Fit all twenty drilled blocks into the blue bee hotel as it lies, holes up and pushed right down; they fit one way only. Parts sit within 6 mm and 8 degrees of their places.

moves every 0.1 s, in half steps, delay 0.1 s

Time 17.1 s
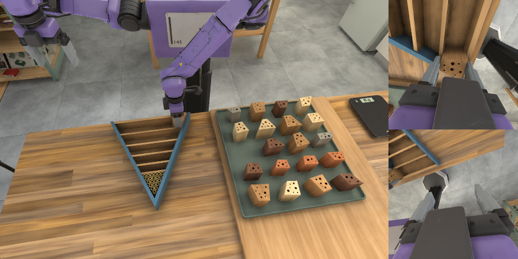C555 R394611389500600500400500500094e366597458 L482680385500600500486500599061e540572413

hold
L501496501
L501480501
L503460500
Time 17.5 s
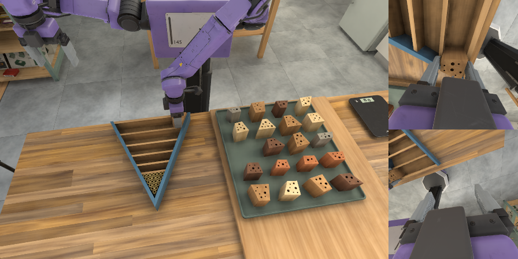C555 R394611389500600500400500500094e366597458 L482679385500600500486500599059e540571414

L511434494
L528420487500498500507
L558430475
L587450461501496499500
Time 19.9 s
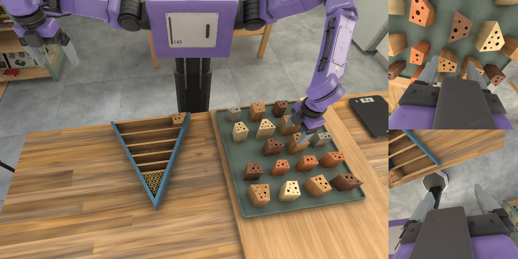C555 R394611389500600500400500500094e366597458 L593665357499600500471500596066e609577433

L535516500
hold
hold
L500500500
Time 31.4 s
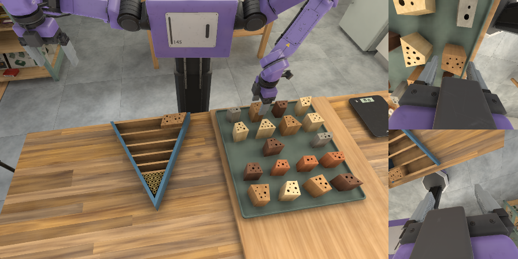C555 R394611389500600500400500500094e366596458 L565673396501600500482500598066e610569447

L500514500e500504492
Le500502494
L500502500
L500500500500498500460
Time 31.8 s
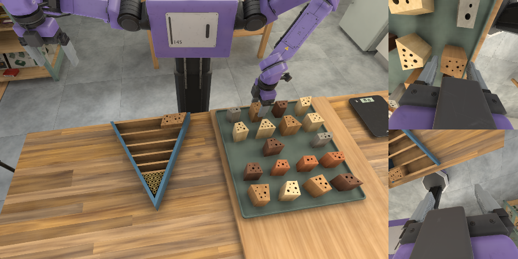C555 R394611389500600500400500500094e366596458 L565675396501600500482500598066e611570445

L500500500501500501460
L500500500500500500460
L500500500500500500490
L500490500500500500490
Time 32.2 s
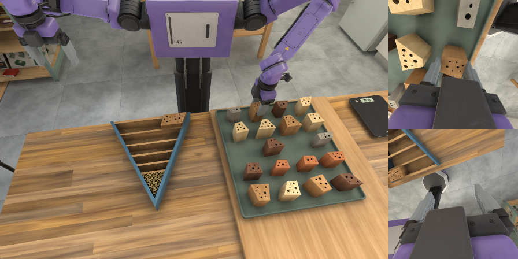C555 R394611389500600500400500500094e366596458 L565675396500600500482500598052e611571445

L500470500500500500490
L500444500
L499424501e525510547
L494412500e557558541
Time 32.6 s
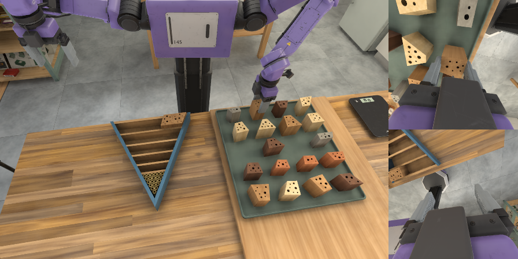C555 R394611389500600500400500500094e366596458 L565668396500600500482500598052e612569450

L481410491e553564516
L466420477e522536482
L433444461e477496439
L401468448e441468411
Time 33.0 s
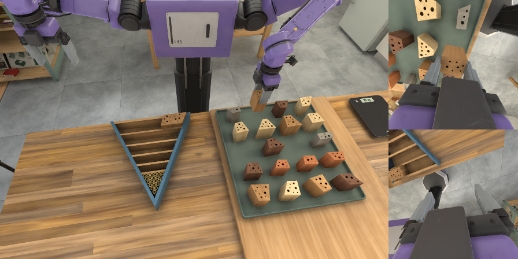C555 R394611390499600500400499500094e366596458 L560654393501600500482500598052e617576449

L378486443
L370492444499502501500
L367496447
L369496451499502504500e391478417
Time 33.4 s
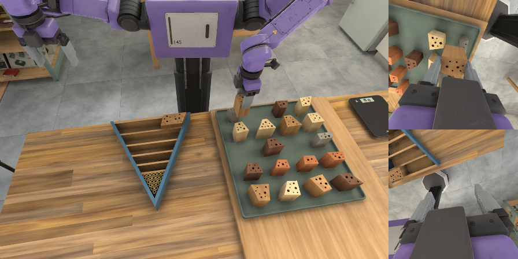C555 R393611389500600500400500500094e366596458 L538652383502600501483500598052e599568432

L368496455e393490424
L365498461e391498433
L363498467499502501500e387502440
L361500471
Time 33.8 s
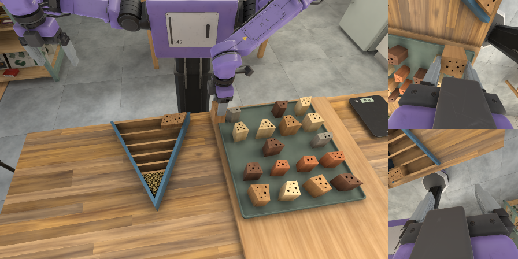C555 R394611389499600500400499500094e366596458 L515651376501600501483499599052e580566419

L360498478
L362500488499502501500
L363502499
L362504509e389524482
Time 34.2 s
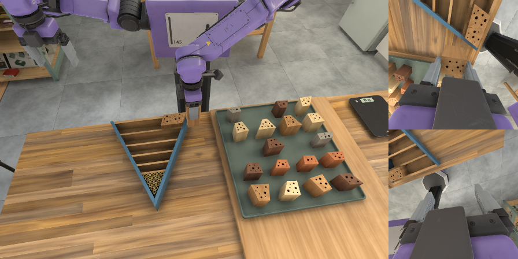C555 R394611389500600500400500500094e366596458 L491651373501600501485499599052e559568413

L364504522499502501500e393526492
L367508533e398528499
L379516541
L397524539
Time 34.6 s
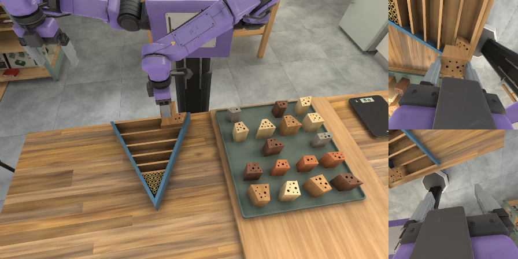C555 R394611389500600500400500500094e366596458 L468653378501600501485499599052e540573412

L428534529
L458536516
L483526506
L497514500
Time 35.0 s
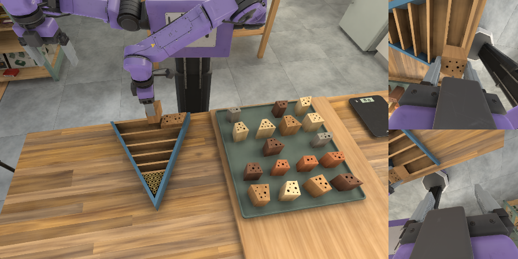C555 R393611389500600500400500500094e366596458 L458658382501600500485500599052e531577413

hold
hold
hold
L500506500
L500514500
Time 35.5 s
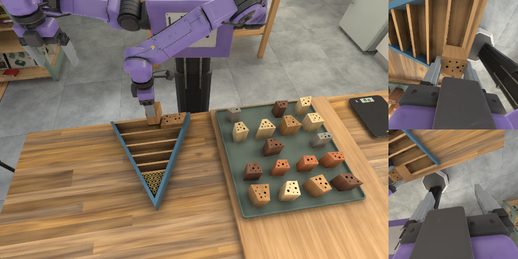C555 R394611389500600500400500500094e366596458 L458659382500600500485500599052e531577413

L501524501
L501530501
L501534501
L500534500
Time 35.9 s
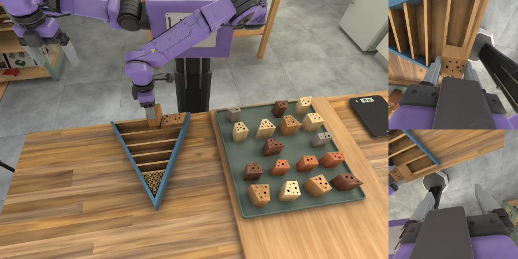C555 R394611389500600500400500500094e366596458 L459663382500600500485500599052e531579412

L500530500e501518490
L500524500e505520486
L503524500499500501500e511522483
L506530500e508520485
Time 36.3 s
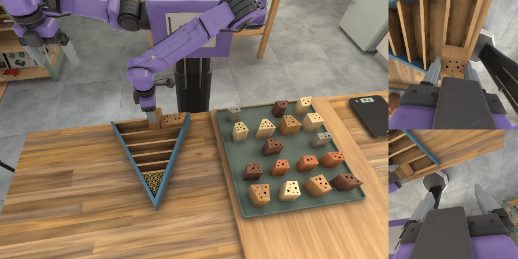C555 R394611389500600500400500500094e366596458 L458668382500600500485500599052e531582410

L507534501e505518488
L506534503
L503534503
L501534501e501524487
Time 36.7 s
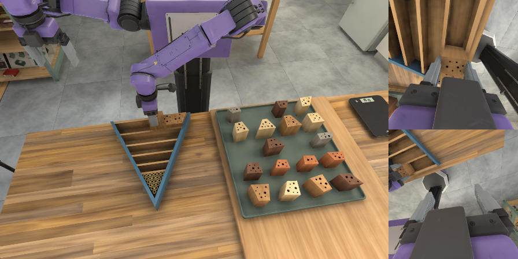C555 R394611389500600500400500500094e366596458 L459674382500600500485500599052e531585408

L500528500e502526486
L500522500e504524487
L501514501e502516491
Le501508496
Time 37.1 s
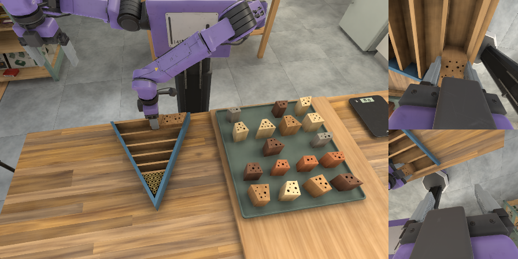C555 R394611389500600500400500500094e366596458 L459679382500600500486500599052e531589407

hold
hold
L501502501500500500510
L501502501500500500507
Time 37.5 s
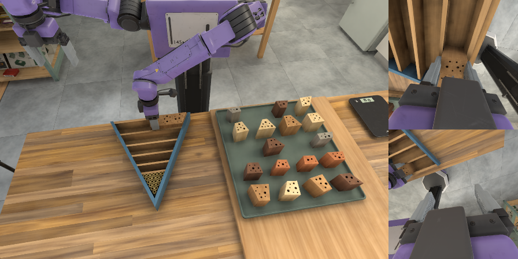C555 R394611389500600500400500500094e366597458 L459680382500600500485500599052e532590406

hold
hold
L500488500
L500468500
L508442494
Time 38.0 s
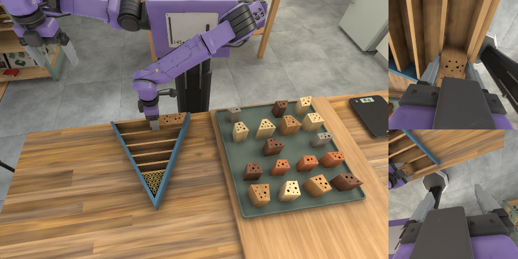C555 R394611389500600500400500500094e366597458 L459679382500600500486500599059e532589406

L525420485
L551420471500502500493
L581442452e573470491
L606468443e590482485
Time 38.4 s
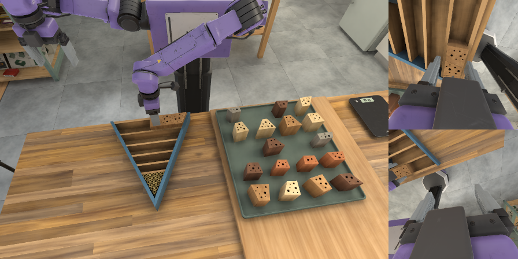C555 R393611389500600500400500500094e366597458 L463668380500600499486501599052e537583407

L623486439501502499500e600490485
L629494447e602490492
L634496457501502499500e605490501
L636496470e609490508
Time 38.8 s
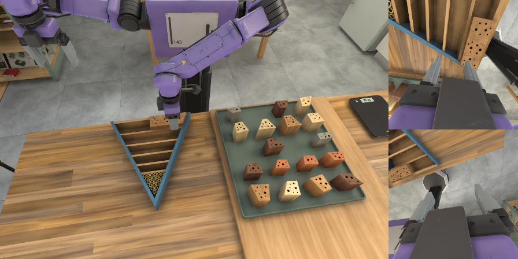C555 R394611389500600500400500500094e366597458 L486664369500600500487500599052e558580405

L638496482500502500500e613492516
L640498492500504500500e613492525
L642500502e612494534
L641500512501502499500e612498543
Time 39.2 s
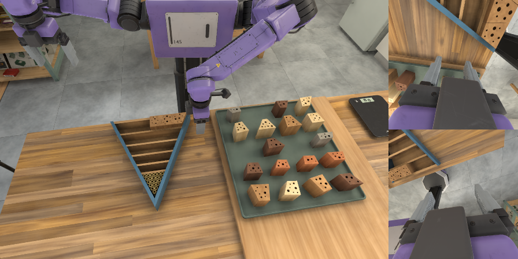C555 R394611389500600500400500500094e366596458 L510663365499600500489500599052e579578409

L638500523501502499500e611502553
L636500532e612508561
L635502539501502499500e609514570
L634502546501502499500e607520579
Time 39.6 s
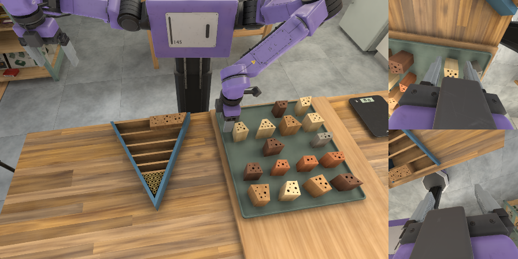C555 R394611389500600500400500500094e366597458 L534663369499600500490500599052e599579419

L631504552e603530589
L629502558500504497500e601538600
L626504564e597556607
L623504567e592576616
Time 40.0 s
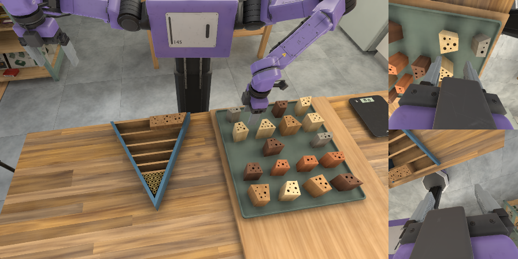C555 R394611389500600500400500500094e366596458 L557663378499600499492501600052e617586437

L621504572503502497500e586610625
L617506574e574664627
L614508577501504499500e545704625
L602514569501502499500
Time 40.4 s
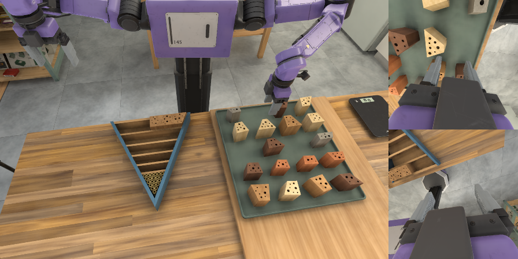C555 R394611389500600500400500500094e366597458 L575664389499600499493501600052e629603454

L580520554
L550520535
L525514517
hold
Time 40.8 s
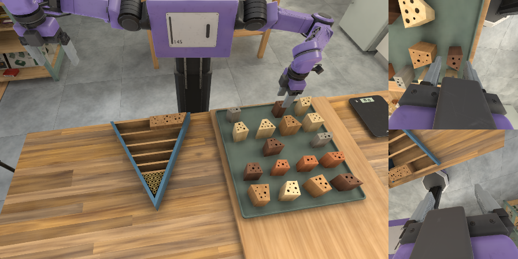C555 R394611390500600500400500500094e366597458 L590667399499600499494501600052e630632472

hold
hold
hold
L500508500
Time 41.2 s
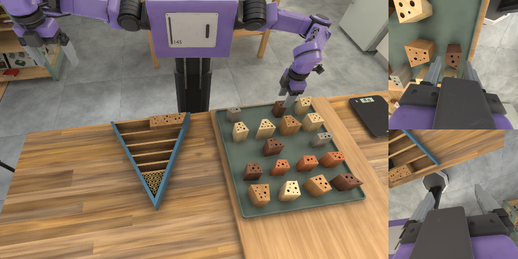C555 R394611389500600500400500500094e366597458 L591667400500600500494500600052e630632472

L499518499
L499528499
L500532500
L500530500
